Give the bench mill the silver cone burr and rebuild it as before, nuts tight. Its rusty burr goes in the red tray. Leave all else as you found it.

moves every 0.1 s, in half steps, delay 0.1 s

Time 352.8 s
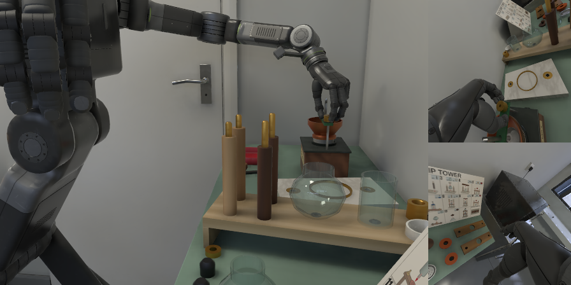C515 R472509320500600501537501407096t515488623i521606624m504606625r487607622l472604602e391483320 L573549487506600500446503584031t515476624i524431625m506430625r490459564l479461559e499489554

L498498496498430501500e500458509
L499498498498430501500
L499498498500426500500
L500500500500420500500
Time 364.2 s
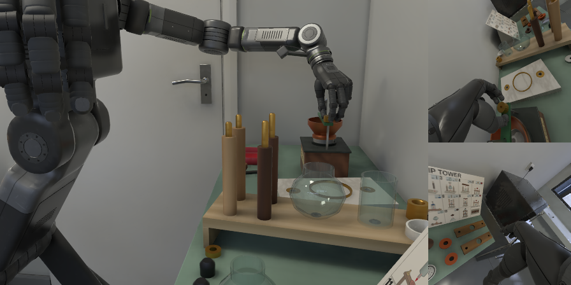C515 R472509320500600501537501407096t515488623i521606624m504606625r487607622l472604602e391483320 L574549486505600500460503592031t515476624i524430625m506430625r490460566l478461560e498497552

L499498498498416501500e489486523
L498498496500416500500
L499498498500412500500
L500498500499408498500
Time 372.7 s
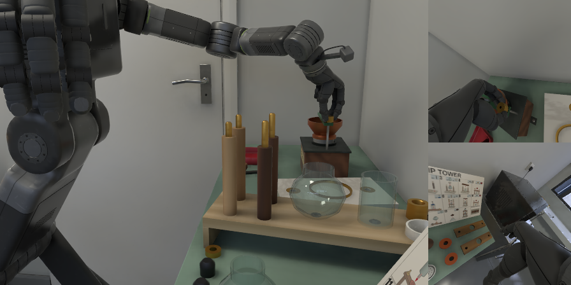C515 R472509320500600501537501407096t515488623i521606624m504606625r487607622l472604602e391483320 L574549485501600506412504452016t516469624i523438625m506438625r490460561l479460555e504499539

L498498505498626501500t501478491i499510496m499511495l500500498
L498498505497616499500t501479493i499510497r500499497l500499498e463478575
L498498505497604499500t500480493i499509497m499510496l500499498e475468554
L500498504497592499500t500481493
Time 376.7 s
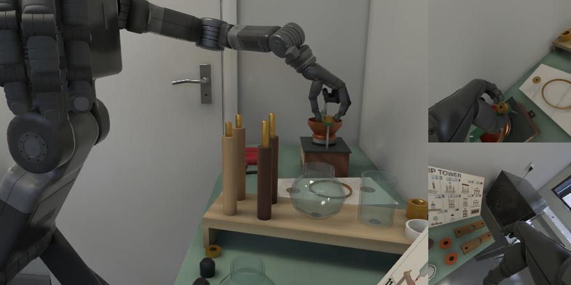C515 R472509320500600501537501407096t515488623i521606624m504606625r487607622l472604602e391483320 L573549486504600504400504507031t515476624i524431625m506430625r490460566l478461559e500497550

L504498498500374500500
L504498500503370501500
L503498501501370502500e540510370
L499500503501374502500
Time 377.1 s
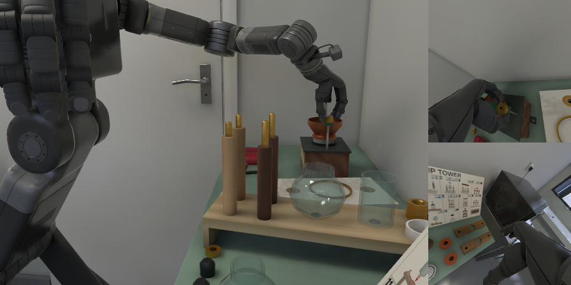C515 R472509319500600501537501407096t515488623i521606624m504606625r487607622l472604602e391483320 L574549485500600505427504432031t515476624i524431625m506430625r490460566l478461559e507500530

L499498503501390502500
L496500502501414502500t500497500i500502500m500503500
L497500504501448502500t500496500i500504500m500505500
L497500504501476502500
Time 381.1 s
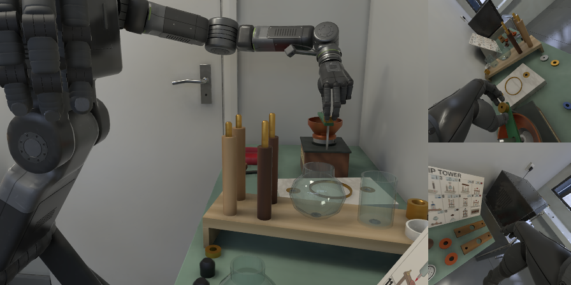C515 R472509320500600501537501407096t515488623i521606624m504606625r487607622l472604602e391483320 L574548486504600496508504600030t516475624i524430625m505431626r490459558l478460552e506497537

L498496501i500499500r500501504
L498494501r500500503l500500502
L499488503m500499500r500500502l500499503
L499478503r500500502
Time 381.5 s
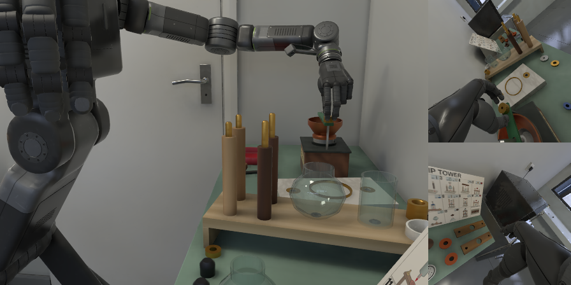C515 R472509320500600501537501407096t515488623i521606624m504606625r487607622l472604602e391483320 L574548486504600496508504600033t516477624i524429625m506429626r490460562l478461556e506497538

L499458503500492500500r500500502
L499434503500480500500r500500502l500500502
L498416505500470500500r500500502
L495410513498462501500r500500502
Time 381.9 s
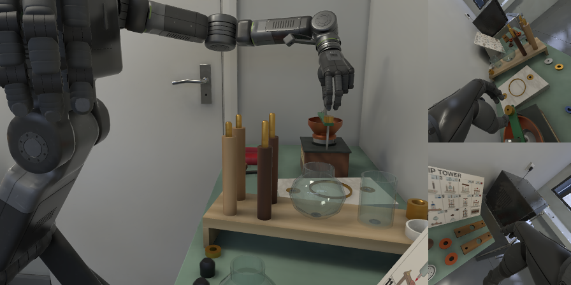C515 R472509320500600501537501407096t515488623i521606624m504606625r487607622l472604602e391483320 L574537486505600497498504600033t516477624i524429625m506429626r490460565l478460559e504493543

L490426529498460501500l501501501
L484456550498458501500
L477494573500458500500
L472524591500456500500e434500589
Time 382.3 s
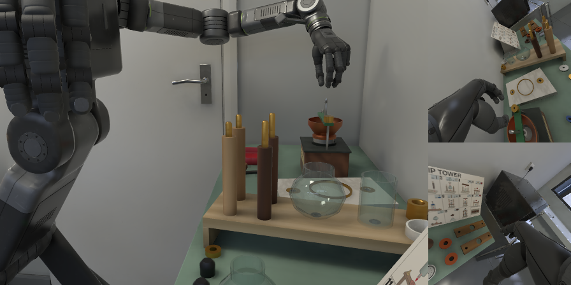C515 R472509319500600501537501407096t515488623i521606624m504606625r487607622l472604602e391483320 L571528494505600498471504596033t516477624i524429625m506429626r490460566l479461560e498490555

L468542601500456500500
L467546604498458501500
L467546604498458501500
L469546603500458500500
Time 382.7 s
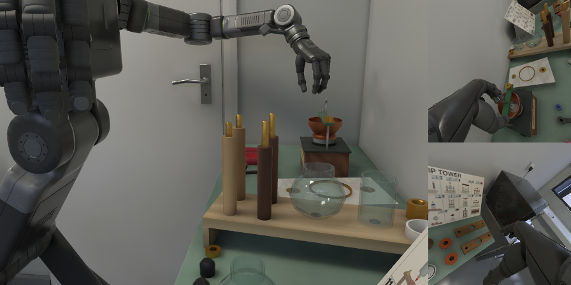C515 R472509320500600501537501407096t515488623i521606624m504606625r487607622l472604602e391483320 L565536513506600498445504583033t516477624i524429625m506429626r490460566l479461560e483491571

L468546601500458500500
L469548603500456500500
L469546603500458500500
L469548603500458500500
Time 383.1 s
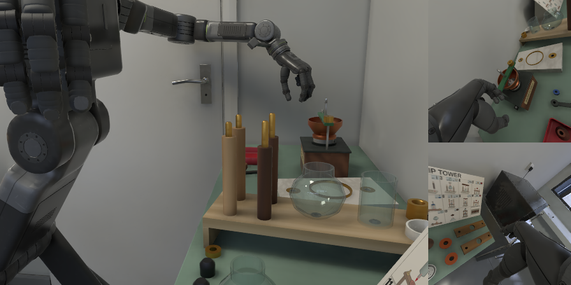C515 R472509320500600501537501407096t515488623i521606624m504606625r487607622l472604602e391483320 L560545533506600500424505565033t516477624i524429625m506429626r490460566l479461560e469489581

L470550600500458500500
L472554595500456500500
L475560583500458500500
L480568569500458500500
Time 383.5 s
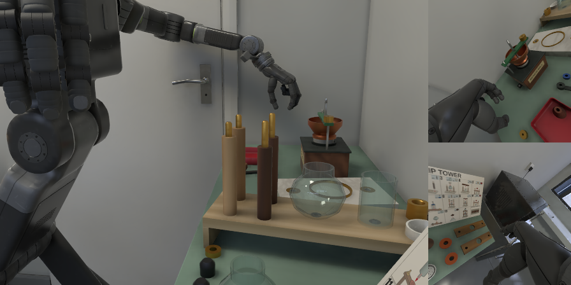C515 R472509320500600500537500407096t515488623i521606624m504606625r487607622l472604602e391483320 L554555551506600501409505541033t516477624i524429625m506429626r490460566l479461560e459487585

L484580554500458500500
L489590538500458500500
L495596522500458500500
L498594510500462500500e524538484
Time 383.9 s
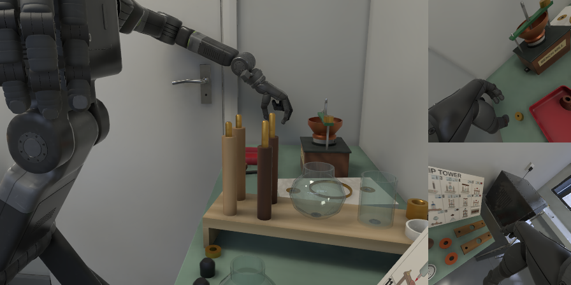C515 R472509320500600500537500407096t515488623i521606624m504606625r487607622l472604602e391483320 L551572560505600503401505515033t516477624i524429625m506429626r490460566l479461560e459490585

L501578502500470500500
L502556499500478500500
L502532499500486500500
hold
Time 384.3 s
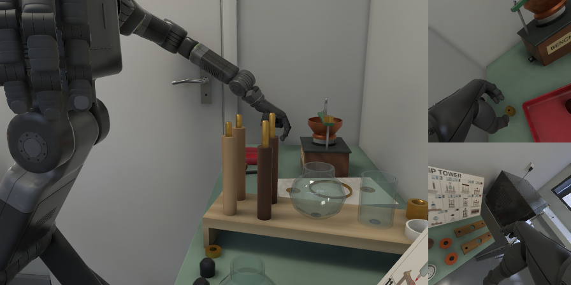C515 R472509320500600500537501407096t515488623i521606624m504606625r487607622l472604602e391483320 L551584560505600503400505499033t516477624i524429625m506429626r490460566l479461560e462496582

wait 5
L502500499
hold
L504500498
hold
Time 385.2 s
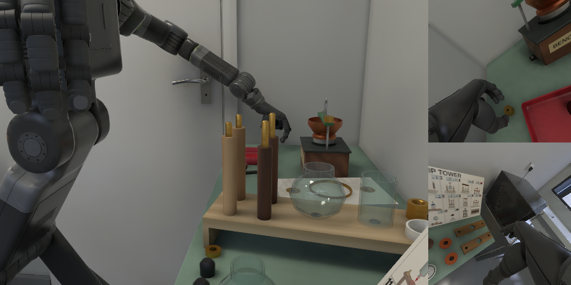C515 R472509320500600500537500407096t515488623i521606624m504606625r487607622l472604602e391483320 L552584560505600503400505498033t516477624i524429625m506429626r490460566l479461560e462496582

hold
hold
L499508498
L498516496
L498526496
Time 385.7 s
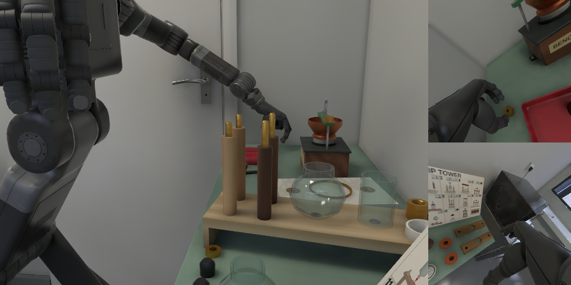C515 R472509320500600500537500407096t515488623i521606624m504606625r487607622l472604602e391483320 L552585559505600503400505498033t516477624i524429625m506429626r490460566l479461560e463497582

L500528500
L500526500
L500520500t499498500i500503500m500504500
L502510499t499492500i500505500m500506500
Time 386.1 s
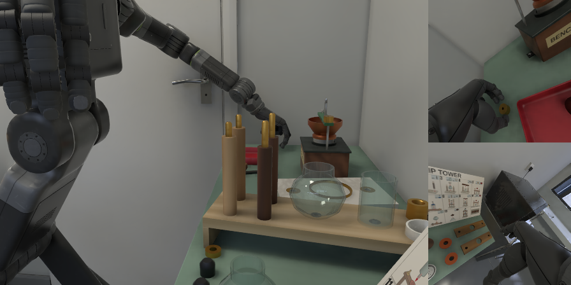C515 R472509320500600500537500407096t515488623i521606624m504606625r487607622l472604602e391483320 L551590559505600503400505498033t516477624i524429625m506429626r490460566l479461560e464500581

Lt500491500i500505500
L502500499t500496500i500505500m500506500
L500500500t500501500i500505500m500505500
Lt500497499i500502499m500503499l500500499
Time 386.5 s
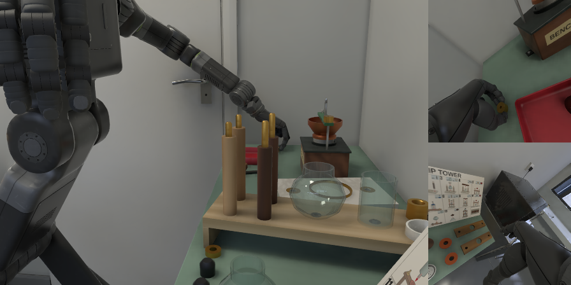C515 R472509320500600500537500407096t515488623i521606624m504606625r487607622l472604602e391483320 L552591559505600503400505498020t515470624i524435626m506435626r490460566l479461560e464501580

Lt501488497i499504499m500504498r500500498l500500498
Lt501486496i499503498r500500497l501500497
Lt501486496i499505498m500504497
Lt501484495i499508498m500507497r500500497l501500497
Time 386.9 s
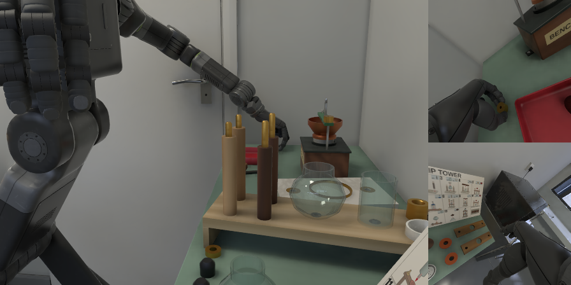C515 R472509320500600500537500407096t515488623i521606624m504606625r487607622l472604602e391483320 L551591559505600503400505498017t515468624i524436625m506436625r490460564l479461558e464501580

Li499509497m500509496r500500497
Lt501484495l500500497
L502496499t501483494i498509497r500500497
L502490499m500509497l500500498
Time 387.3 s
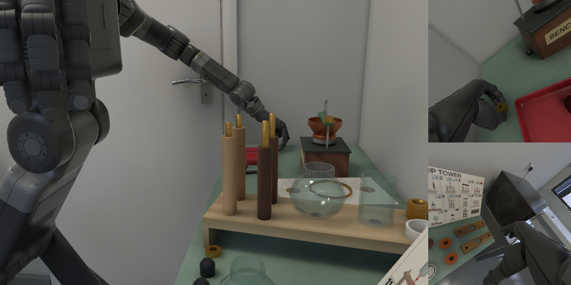C515 R472509320500600500537500407096t515488623i521606624m504606625r487607622l472604602e391483320 L551591559505600503400505498016t515468624i524437624m506437625r490460561l479461555e464501580

L502476499502494499500r500499497l500499498
L505462496502486499500
L513450481500474500500
L524442462500466500500t502482494i499510497m499510496r499499499l500499499
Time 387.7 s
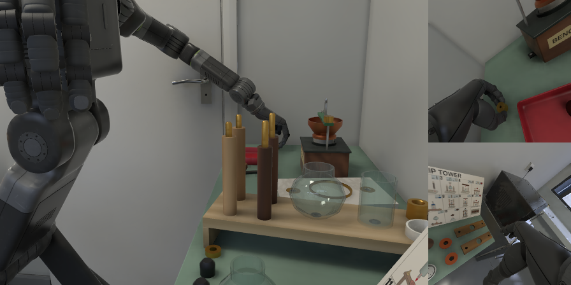C515 R472509320500600500537500407096t515488623i521606624m504606625r487607622l472604602e391483320 L552587559505600504400505492016t515468624i523437625m506436625r491460558l479460553e463499581

L532436447500460500500t502479493i499511497m499511496
L535434443500456500500t502476491i498512496m500512495l500499499e543510475
L537434443501456502500t502475490i498512496m500512494r500499499l500499499
L535436443501456502500t502476490
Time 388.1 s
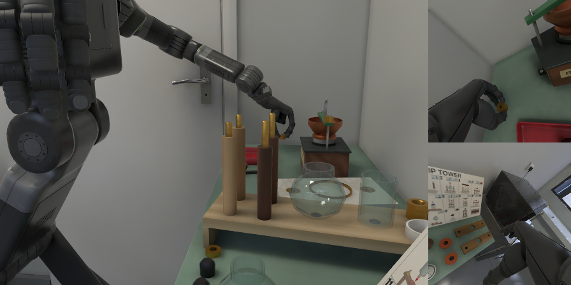C515 R472509320500600500537500407096t515488623i521606624m504606625r487607622l472604602e391483320 L557575549504600505406505466015t515467624i524437625m506437625r490459557l478459552e470501577

L533436444500456500500t502477491m500512495r500499499
L533436444500456500500
L534436446500458500500
L536436445501456502500t502479492i498511497r500499500
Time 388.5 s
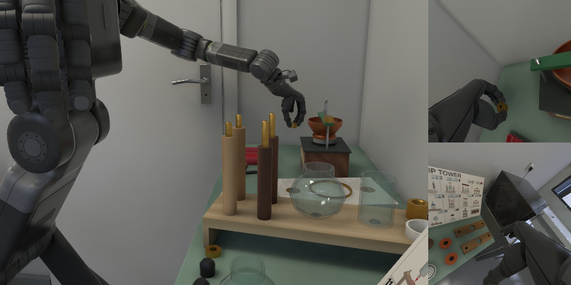C515 R472509320500600500537500407096t515488623i521606624m504606625r487607622l472604602e391483320 L564563539502600506419505441015t515467624i524437625m506437625r490458556l478458551e482504568

L536436445500456500500t501480492m499511495
L536436445500456500500t501480493i498510497
L533436449500458500500t501481493
L532436447501456502500t501482494i498509497m500510496e567480413
